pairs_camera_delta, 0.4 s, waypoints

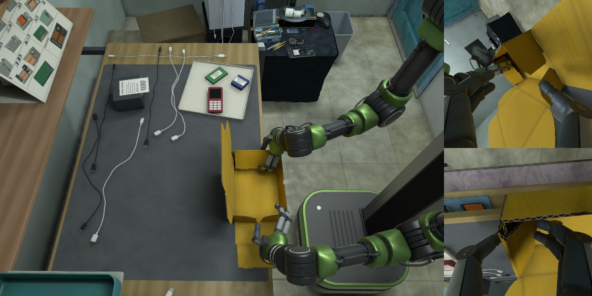R 145 37 1200, -34 51 79, 2 84 -53, 41, tips 0 -24 144, 12 37 144, -12 33 146. L 143 215 1024, 1 -50 87, -67 64 38, 76, tips 0 47 145, 12 -46 146, -12 -46 146. Base. Camera 1890, -1 -51 -86

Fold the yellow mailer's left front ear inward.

R: position x=-1 y=+2 z=+15 rotation rx=+1.9 ry=+0.8 rz=+0.3 grip=-14 thumb thumb_x=+0 thumb_y=+0 thumb_z=+0 index index_x=+0 index_y=-7 index_z=+1 middle middle_x=+0 middle_y=-8 middle_z=+0 | L: position x=-19 y=-12 z=-7 rotation rx=-5.3 ry=-7.7 rz=+15.9 grip=+1 thumb thumb_x=+0 thumb_y=+0 thumb_z=+0 index index_x=+0 index_y=-1 index_z=+0 middle middle_x=+0 middle_y=+0 middle_z=+0 | base forward=+0 left=+0 turn_left=+0.0
